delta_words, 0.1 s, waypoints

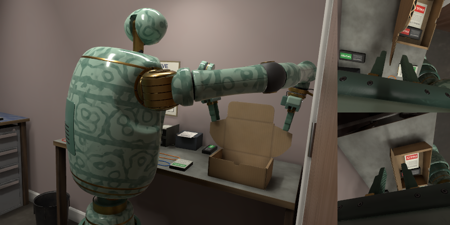R 464 196 997, -14 99 8, -49 0 -87, 34. L 214 199 1137, 25 96 -13, -49 1 -87, 34. Base. Camera 410, 1 16 99, 100 -5 0

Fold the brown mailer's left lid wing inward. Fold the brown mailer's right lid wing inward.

R left 4 down 32 away 4 tipaway 0 L right 7 down 28 near 4 ccw 1 B500500500
